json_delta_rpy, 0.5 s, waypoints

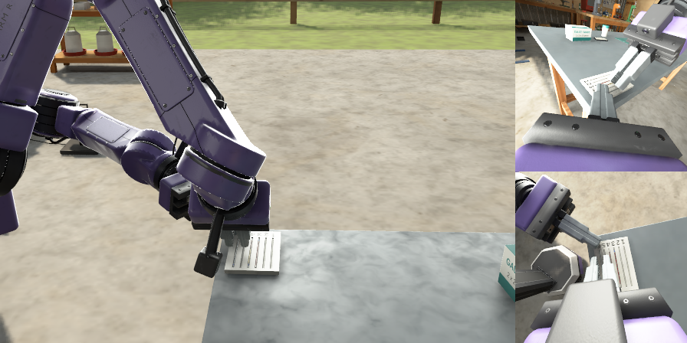R 323 -450 30, 45 43 -78, 69 -72 0, 10. L 353 -409 22, 7 -97 -23, -100 -7 -1, 0. Camera -102 -956 411, 62 68 -40, 74 -68 -1

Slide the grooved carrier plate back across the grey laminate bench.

{"right": {"position": {"x": 12.4, "y": -4.9, "z": 7.2}, "rotation": {"roll": -13.1, "pitch": 13.1, "yaw": -1.6}, "grip": 0.96}, "left": {"position": {"x": -0.5, "y": 17.5, "z": 18.0}, "rotation": {"roll": 0.7, "pitch": 0.2, "yaw": 0.1}}}
